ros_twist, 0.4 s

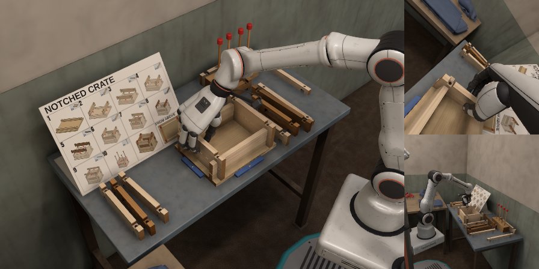R 618 95 901, 13 -15 -98, 37 92 -9, 27, tips 21 42 177, 34 90 178, 9 90 178, -14 58 91, -31 56 83. Base. Camera 133 920 1925, 35 -60 -72, -87 -50 0

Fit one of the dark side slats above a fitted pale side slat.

twist: {linear: {x: 0.005, y: -0.015, z: 0.104}, angular: {x: 0.01, y: 0.02, z: -0.28}}
gripper: {position: 0.027}
thumb: {thumb_x: 0.000, thumb_y: 0.000, thumb_z: 0.000}
index: {index_x: 0.000, index_y: 0.000, index_z: 0.000}
middle: {middle_x: 0.000, middle_y: 0.000, middle_z: 0.000}
ring: {ring_x: 0.000, ring_y: -0.003, ring_z: 0.004}
little: {little_x: 0.002, little_y: -0.003, little_z: 0.001}
cmd_vel: {linear: {x: 0.000, y: 0.000}, angular: {z: 0.000}}
